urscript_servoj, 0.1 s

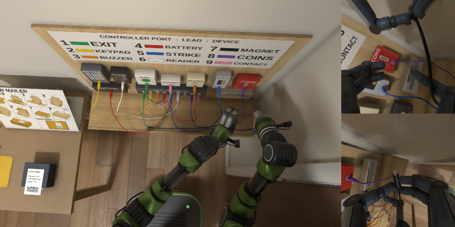R joints 18 17 123 20 -91 147, 576 -353 302, 24 -15 -96, -92 -35 -18, 6, tips 0 -13 129, 12 10 131, -12 9 130. L joints -42 23 89 11 -68 19, 623 -269 282, 81 -57 -15, -34 -26 -90, 48, tips 0 33 130, 12 -32 131, -12 -32 131. Torso joints 691. Base. Camera 394 -37 1268, 22 3 -98, 5 -100 -2
servoj([0.3123, 0.2944, 2.1554, 0.3468, -1.5950, 2.5704]) # right
rq_move(243) # right
set_thumb([0.000, -0.013, 0.129]) # right
set_index([0.012, 0.010, 0.131]) # right
set_middle([-0.012, 0.009, 0.130]) # right
servoj([-0.7285, 0.4098, 1.5529, 0.1988, -1.1783, 0.3370]) # left
rq_move(158) # left
set_thumb([0.000, 0.033, 0.130]) # left
set_index([0.012, -0.032, 0.131]) # left
set_middle([-0.012, -0.032, 0.131]) # left
set_torso([0.691])
set_base([0.000, 0.000, 0.0000])

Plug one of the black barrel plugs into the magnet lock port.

servoj([0.3488, 0.2993, 2.0580, 0.4953, -1.6097, 2.5748]) # right
rq_move(255) # right
set_thumb([0.000, -0.010, 0.128]) # right
set_index([0.012, 0.008, 0.130]) # right
set_middle([-0.012, 0.008, 0.129]) # right
servoj([-0.7540, 0.4163, 1.6253, 0.0310, -1.2745, 0.3757]) # left
rq_move(157) # left
set_thumb([0.000, 0.034, 0.130]) # left
